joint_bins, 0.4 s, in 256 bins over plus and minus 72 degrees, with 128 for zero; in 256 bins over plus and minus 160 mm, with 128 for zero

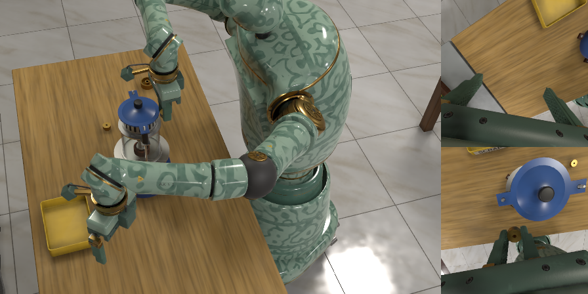R joints 139 -7 -89 78 -97 115 -136, 429 108 311, 0 0 -100, 8 -100 0, 23. L joints 142 47 -120 63 155 -122 12, 606 419 288, -1 -1 -100, -66 -75 2, 110. Torso joints 169. Base. Camera 636 1118 1361, -22 -62 -75, -96 28 5

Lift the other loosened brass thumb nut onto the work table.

120 130 132 151 125 120 180 1 128 128 128 128 128 128 128 255 128 128 128 128
